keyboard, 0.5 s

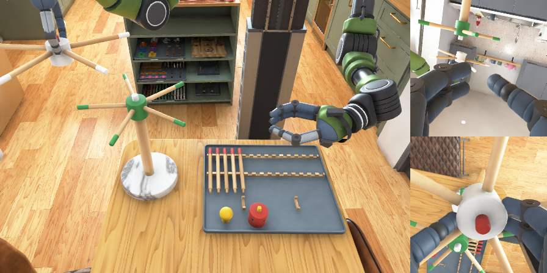R -341 351 677, -4 100 -4, -28 2 96, 42, tips 0 -28 144, 12 31 147, -12 31 147. L 161 467 528, -98 14 16, -15 12 -98, 17, tips 0 18 145, 12 -16 146, -12 -16 146. Base. Camera 1762, 0 69 72, 100 0 0

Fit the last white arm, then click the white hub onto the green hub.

R> a2 x15 L> a1 w1 B 13 53 0.0
